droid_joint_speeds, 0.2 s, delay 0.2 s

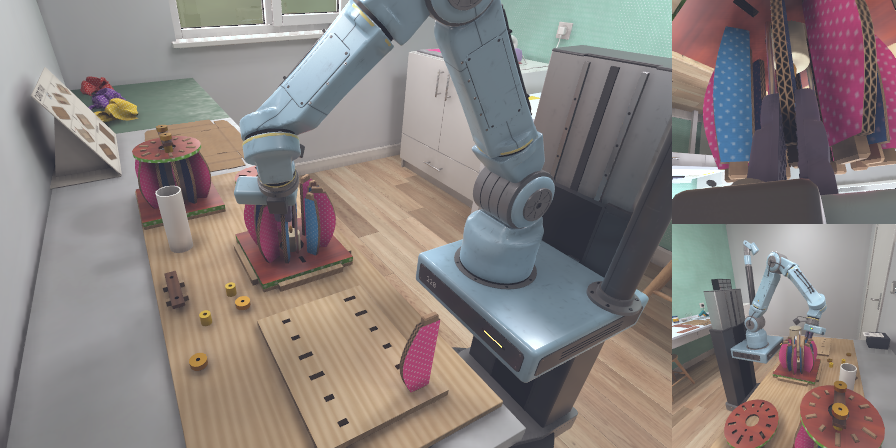R joints 1 25 -15 112 -37 59 -77, 465 -166 146, -19 -34 -92, 87 -49 1, 7. Torso joints 447. Base. Camera 677 475 540, -38 -76 -53, -89 45 0

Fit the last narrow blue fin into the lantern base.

[0.00, 0.00, 0.00, 0.00, 0.00, 0.00, 0.00, 0.80, 0.000, 0.000, 0.000, 0.00]
